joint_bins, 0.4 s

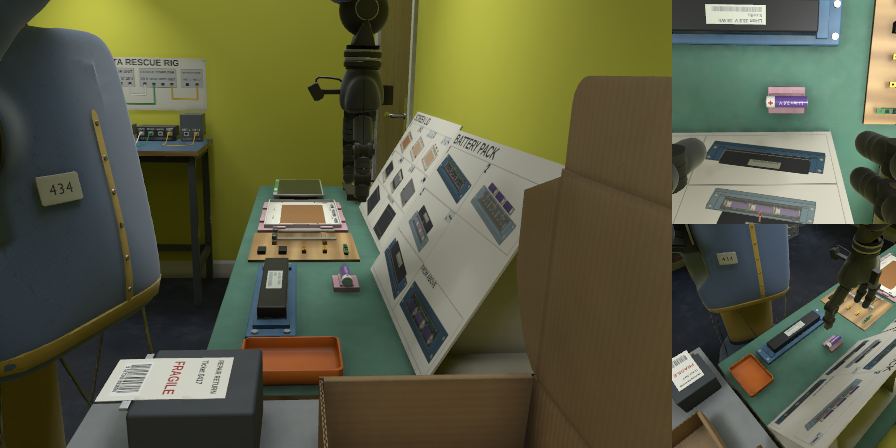R joints 132 2 -99 110 -67 36 94, 521 215 190, 0 1 -100, -32 95 0, 113, tips 0 -72 177, 15 64 178, -15 64 178. Torso joints 469. Camera 769 -687 359, -29 92 -25, 95 31 2

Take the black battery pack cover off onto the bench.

130 134 128 145 135 123 86 140 128 137 128 128 116 126 128 116 126 128
